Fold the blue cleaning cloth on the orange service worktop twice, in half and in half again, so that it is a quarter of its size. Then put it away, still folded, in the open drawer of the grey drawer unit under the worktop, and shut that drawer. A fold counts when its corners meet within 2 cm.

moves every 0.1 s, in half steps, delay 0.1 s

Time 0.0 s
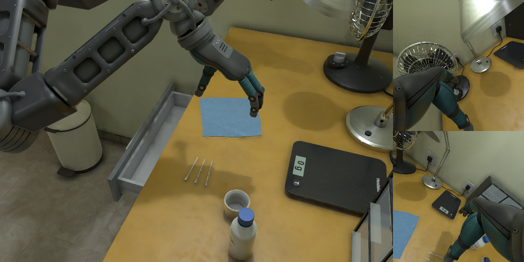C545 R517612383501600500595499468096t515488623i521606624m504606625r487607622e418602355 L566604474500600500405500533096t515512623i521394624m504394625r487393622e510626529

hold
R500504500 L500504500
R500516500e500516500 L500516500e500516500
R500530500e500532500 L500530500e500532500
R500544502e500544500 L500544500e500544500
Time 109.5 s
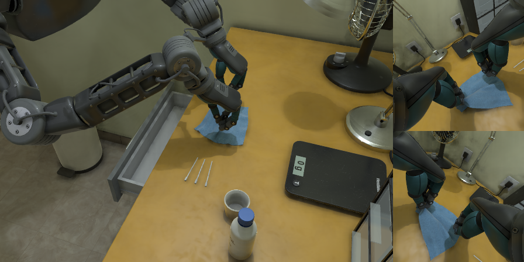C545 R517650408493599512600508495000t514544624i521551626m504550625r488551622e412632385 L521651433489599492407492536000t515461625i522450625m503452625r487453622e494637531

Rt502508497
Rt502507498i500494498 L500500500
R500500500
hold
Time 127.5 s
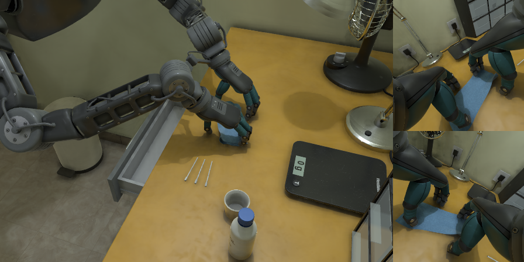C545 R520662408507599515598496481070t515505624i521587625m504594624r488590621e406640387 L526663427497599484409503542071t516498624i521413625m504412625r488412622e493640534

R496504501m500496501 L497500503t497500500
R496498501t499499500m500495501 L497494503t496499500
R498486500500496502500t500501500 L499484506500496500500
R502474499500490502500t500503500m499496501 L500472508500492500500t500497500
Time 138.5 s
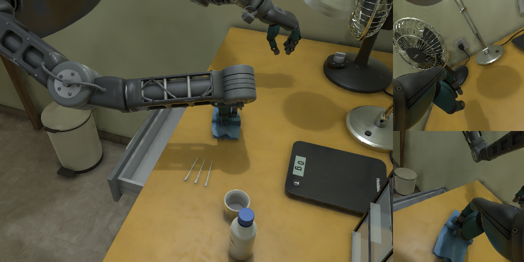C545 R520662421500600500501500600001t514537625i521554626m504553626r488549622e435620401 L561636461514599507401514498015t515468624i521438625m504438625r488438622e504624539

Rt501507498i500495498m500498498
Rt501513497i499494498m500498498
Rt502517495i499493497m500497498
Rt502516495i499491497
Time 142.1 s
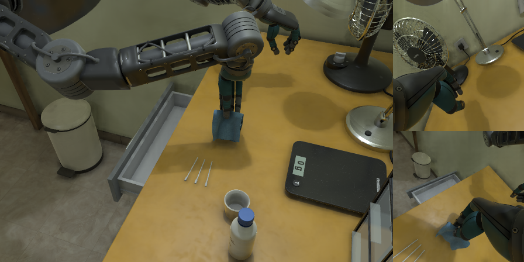C545 R519643407500592462501538592000t515538625i522552626m503551625r488547622e437605395 L561636461514599507401514498015t515468624i521438625m504438625r488438622e504624539

R499526522492500500500
R499524531498500500500
R501522537504500499500
R501522539510500500500
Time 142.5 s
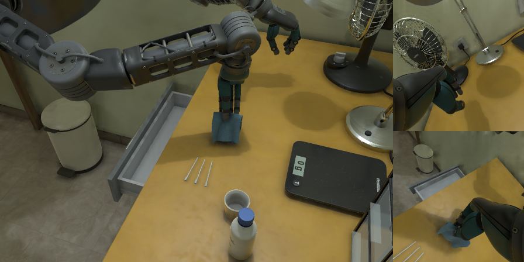C545 R519648411500589454501546589000t515538625i522552626m503551625r488547622e437607396 L561636461514599507401514498015t515468624i521438625m504438625r488438622e504624539

R501520541514500501500
R501522541516500500500
R500524543519500498500
R500524545521500499500
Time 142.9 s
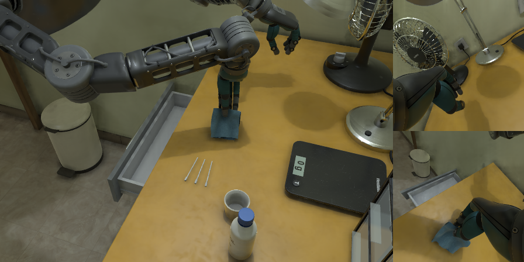C545 R520653421500593464501536593000t515538625i522552626m503551625r488547622e437612399 L561636461514599507401514498015t515468624i521438625m504438625r488438622e504624539

R500524545518500500500
R502522544516500500500
R501518541515500499500
R501514531512500501500
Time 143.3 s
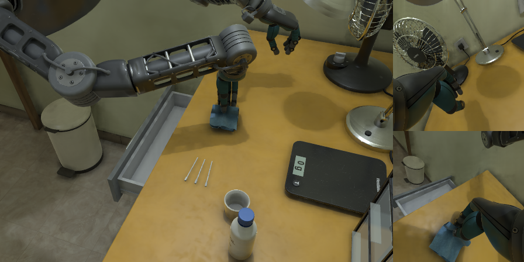C545 R520657429500597475501525597000t515538625i522552626m503551625r488547622e437616401 L561636461514599507401514498015t515468624i521438625m504438625r488438622e504624539

R499510520508500500500e500506502
R500504510e502500499
hold
hold
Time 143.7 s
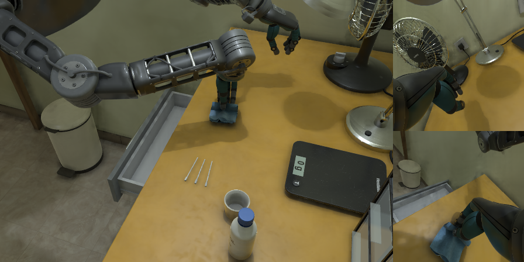C545 R520660434500598481501519598000t515538625i522552626m503551625r488547622e437618402 L561636461514599507401514498015t515468624i521438625m504438625r488438622e504624539

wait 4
R500498500
hold
hold
hold
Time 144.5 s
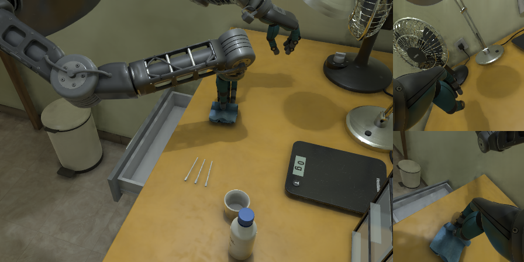C545 R520659434500598481501519598000t515538625i522552626m503551625r488547622e437618402 L561636461514599507401514498015t515468624i521438625m504438625r488438622e504624539

Rt501512496i498494497m501499499r499502500
Rt501502499i499506501m501507500r499511501
Rt500490500i499513500m501511500r499519500
Rt500485500i500515500m500514500r500515500
Rt500486500i500513499m500512500r501508499
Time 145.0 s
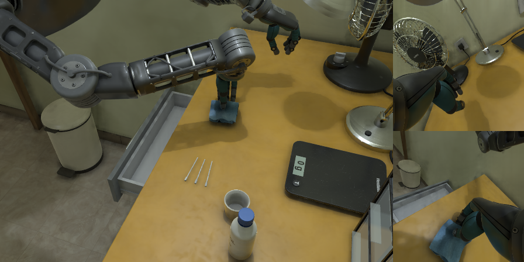C545 R520659434500598481501519598010t515534625i521560626m504560625r487561622e437618402 L561636461514599507401514498015t515468624i521438625m504438625r488438622e504624539

Ri500506499r501507499
Rt500498500
Rr500504500
hold
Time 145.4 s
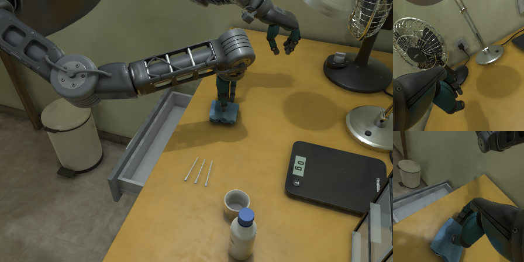C545 R520659434500598481501519598030t515524625i521569625m504569625r488569621e437618402 L561636461514599507401514498015t515468624i521438625m504438625r488438622e504624539

hold
R500498500
R500492498504500501500
R501482496510500500500
R502474492515500499500
R500474484523500499500
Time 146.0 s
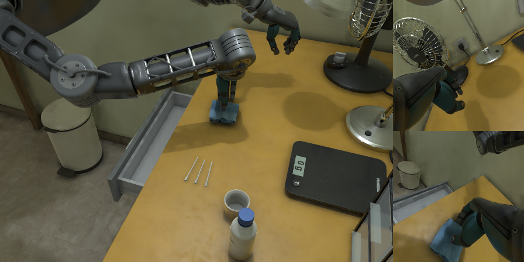C545 R520657434500599485501515599030t515524625i521569625m504569625r488570621e437617401 L561636461514599507401514498015t515468624i521438625m504438625r488438622e504624539

R498478473531500499500
R499486463537500500500
R500492457539500499500
R500496455541500499500
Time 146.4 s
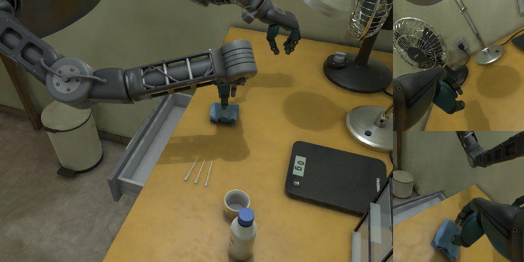C545 R520653430500600504501496600030t515524625i521569625m504569625r488570621e436618400 L561636461514599507401514498015t515468624i521438625m504438625r488438622e504624539

R498498454539500501500
R499496463533500500500
R500498475525500500500
R501498486515500499500
